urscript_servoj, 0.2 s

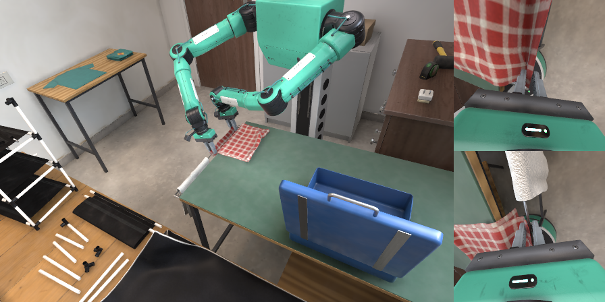R joints 69 36 -104 89 -92 52 -142, 563 -136 721, -6 31 -95, 20 -93 -32, 15. L joints 59 -17 -105 72 69 -95 109, 359 -181 721, -7 31 -95, 21 -93 -32, 15. Torso joints 651. Base. Camera 1196 706 1610, -50 -58 -65, -69 72 -11
servoj([1.2089, 0.6357, -1.8098, 1.5506, -1.6120, 0.9023, -2.4802]) # right
rq_move(220) # right
servoj([1.0325, -0.2982, -1.8374, 1.2646, 1.1995, -1.6500, 1.9004]) # left
rq_move(220) # left
set_torso([0.651])
set_base([0.000, 0.000, 0.0000])

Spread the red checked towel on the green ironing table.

servoj([1.2310, 0.6590, -1.8037, 1.5806, -1.6048, 0.9235, -2.4753]) # right
rq_move(254) # right
servoj([1.0487, -0.3054, -1.8182, 1.2782, 1.2080, -1.6720, 1.9163]) # left
rq_move(254) # left
set_torso([0.654])
set_base([0.000, 0.000, -0.0001])
